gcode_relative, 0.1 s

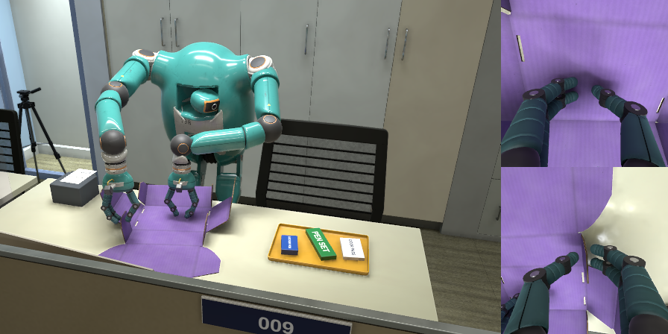R 669 -99 78, 9 5 -99, 11 -99 -4, 16, tips 0 -17 145, 12 17 146, -12 16 146. L 510 37 19, 8 -2 -100, 12 -99 3, 19, tips 0 19 145, 12 -18 147, -12 -17 145. Base. Camera 1747 441 762, -90 -13 -41, -15 99 2

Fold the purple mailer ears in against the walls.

T1 G91 G1 X0.4 Y-0.4 Z-1.7 A0.1 B-0.4 C0.0 S10.1
T1 M100 (thumb) 0.0 1.5 0.0
T1 M100 (index) 0.0 -1.1 0.0
T1 M100 (middle) 0.0 -1.3 0.0
T2 G91 G1 X-0.1 Y0.4 Z-1.1 A0.0 B0.0 C0.0 S20.0
